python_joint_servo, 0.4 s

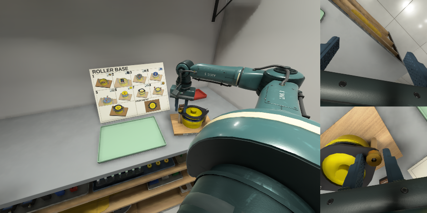R joints 27 92 -30 98 -88 87 -109, 364 -526 112, 0 0 -100, 90 43 0, 32. L joints 104 25 -70 89 -77 115 -111, 442 98 324, 0 0 -100, 0 100 0, 110. Torso joints 350. Base. Head -48 35. Camera 88 -65 495, 55 -61 -57, -74 -67 0
right.servo_j([0.477, 1.613, -0.529, 1.705, -1.542, 1.516, -1.902])
right.gripper.move(0.032)
left.servo_j([1.812, 0.439, -1.229, 1.557, -1.337, 2.008, -1.933])
left.gripper.move(0.110)
torso.move(0.350)
base.move(0.000, 0.000, 0.000)
head.move(-0.835, 0.609)

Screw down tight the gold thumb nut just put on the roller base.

right.servo_j([0.474, 1.609, -0.521, 1.701, -1.541, 1.524, -2.514])
right.gripper.move(0.000)
